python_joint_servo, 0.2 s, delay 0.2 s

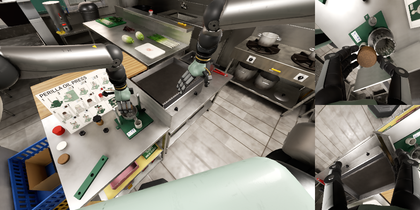R joints -42 138 42 107 -69 29 56, 514 -302 332, 0 0 -100, 0 100 0, 126, tips 0 -75 145, 23 74 147, 0 74 147, -23 74 147. L joints 105 12 -113 84 -73 17 -26, 566 54 211, -1 1 -100, 99 -13 -1, 47, tips 0 32 145, 23 -29 147, 0 -33 147, -23 -29 146. Torso joints 855. Base. Camera 130 -20 726, 61 -15 -78, -24 -97 0
right.servo_j([-0.727, 2.404, 0.738, 1.873, -1.206, 0.501, 0.973])
right.gripper.move(0.126)
right.move_thumb(0.000, -0.075, 0.145)
right.move_index(0.023, 0.074, 0.147)
right.move_middle(0.000, 0.074, 0.147)
right.move_ring(-0.023, 0.074, 0.147)
left.servo_j([1.825, 0.215, -1.967, 1.464, -1.266, 0.291, -0.454])
left.gripper.move(0.047)
left.move_thumb(0.000, 0.032, 0.145)
left.move_index(0.023, -0.029, 0.147)
left.move_middle(0.000, -0.033, 0.147)
left.move_ring(-0.023, -0.029, 0.146)
torso.move(0.855)
base.move(0.000, 0.000, 0.000)

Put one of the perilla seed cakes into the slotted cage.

left.servo_j([1.804, 0.143, -2.002, 1.242, -1.274, 0.339, -0.505])
left.gripper.move(0.032)
left.move_thumb(0.000, 0.030, 0.145)
left.move_middle(0.000, -0.029, 0.147)
